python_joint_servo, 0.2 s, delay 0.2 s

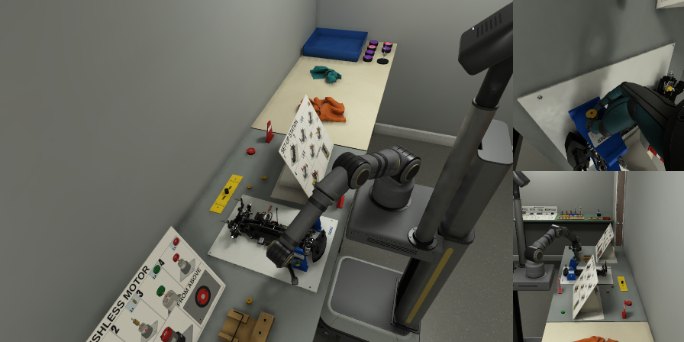R joints -55 59 6 66 -22 79 46, 307 341 49, -52 -58 -63, 77 -1 -63, 10, tips 12 23 104, 13 56 105, 5 37 61. Torso joints 584. Base. Camera 133 944 1066, 32 -66 -68, -92 -39 -6
arm.servo_j([-0.961, 1.030, 0.107, 1.159, -0.389, 1.381, 0.803])
arm.gripper.move(0.010)
arm.move_thumb(0.012, 0.023, 0.104)
arm.move_index(0.013, 0.056, 0.105)
arm.move_middle(0.005, 0.037, 0.061)
torso.move(0.584)
base.move(0.000, 0.000, 0.000)

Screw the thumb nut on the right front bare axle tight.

arm.servo_j([-0.821, 1.325, 0.215, 0.703, -0.227, 1.720, 0.487])
arm.gripper.move(0.000)
arm.move_thumb(0.013, 0.034, 0.102)
arm.move_index(0.014, 0.045, 0.102)
arm.move_middle(0.005, 0.036, 0.061)
